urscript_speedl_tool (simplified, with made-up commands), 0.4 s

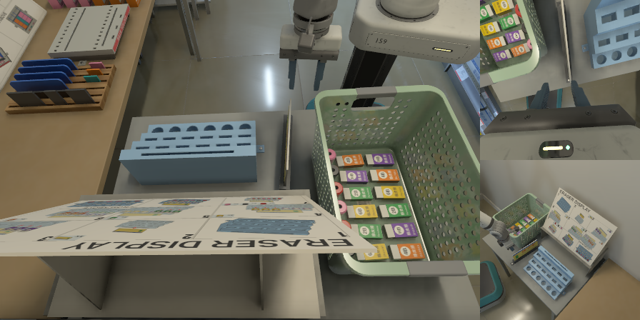R 110 454 454, 1 99 -13, -98 3 18, 43. Camera 1427, -6 86 50, 100 7 0

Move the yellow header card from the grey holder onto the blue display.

speedl(in_tool([0.024, 0.055, 0.091, -0.01, 0.09, -0.10]), a=5)
rq_move(200)
